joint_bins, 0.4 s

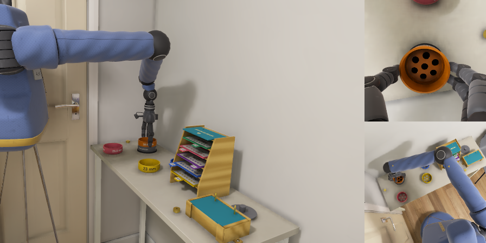R joints 98 -18 -114 76 -66 14 95, 663 362 60, 0 0 -100, 1 100 0, 98, tips 0 -63 177, 15 58 178, -15 56 178. Torso joints 697. Base. Camera 330 -1269 541, 30 93 -21, 95 -30 7

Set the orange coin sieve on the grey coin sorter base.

128 128 128 128 128 128 128 182 128 119 128 128 136 128 128 137 128 128 128 128 128
